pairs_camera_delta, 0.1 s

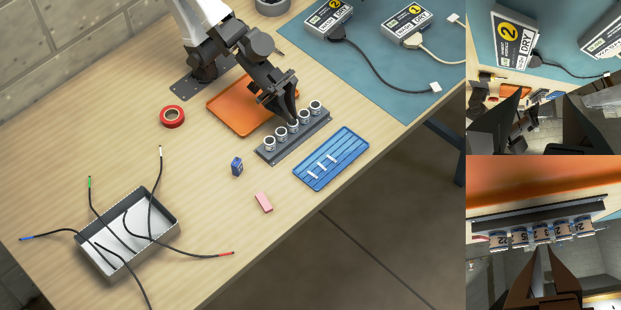R 138 -90 1857, 66 75 3, 70 -62 36, 16. L 298 -412 1989, -9 94 33, 83 26 -50, 75. Camera 1538, -10 -57 -81

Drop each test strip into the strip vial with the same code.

R: position x=+0 y=+0 z=+0
